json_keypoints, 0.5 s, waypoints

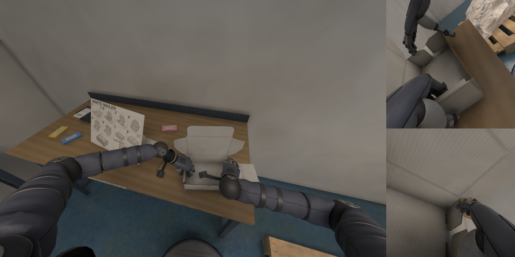R 446 -116 862, 12 -4 -99, 96 -26 12, 96, tips 15 -32 111, 21 124 112, 4 124 113, -12 125 109, -29 120 89. L 454 83 827, 0 1 -100, -7 100 1, 12, tips 16 -35 123, 21 -61 124, 4 -62 124, -13 -62 120, -27 -66 109. Base. Head 6 43. Camera 131 9 1480, 72 7 -69, 10 -100 0
{"right": {"points": [432.1, -111.5, 981.5, 390.9, -100.4, 855.2, 501.8, -131.2, 869.6], "thumb": [15.2, -31.5, 111.0], "index": [20.7, 124.5, 112.2], "middle": [3.6, 124.3, 113.0], "ring": [-12.3, 125.2, 108.9], "little": [-29.4, 120.1, 89.3]}, "left": {"points": [454.6, 82.1, 947.2, 453.4, 98.5, 827.3, 455.6, 66.9, 827.1], "thumb": [15.5, -34.7, 123.2], "index": [21.1, -60.8, 124.2], "middle": [3.7, -62.0, 124.1], "ring": [-12.6, -62.0, 120.2], "little": [-26.7, -65.7, 108.9]}, "base": [0.0, 0.0, 0.000], "head": [0.099, 0.759]}

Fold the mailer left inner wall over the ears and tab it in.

{"right": {"points": [432.9, -112.4, 979.1, 389.9, -100.9, 853.4, 501.0, -131.6, 866.2], "thumb": [15.1, -31.5, 111.0], "index": [20.6, 124.6, 112.1], "middle": [4.6, 122.8, 113.9], "ring": [-12.2, 125.2, 108.9], "little": [-29.6, 121.1, 88.1]}, "left": {"points": [455.1, 79.6, 994.0, 452.9, 106.4, 873.8, 456.7, 51.0, 874.2], "thumb": [15.5, -21.2, 124.2], "index": [21.1, -71.2, 125.3], "middle": [3.7, -72.1, 125.1], "ring": [-12.6, -72.5, 121.5], "little": [-27.2, -74.3, 108.9]}}
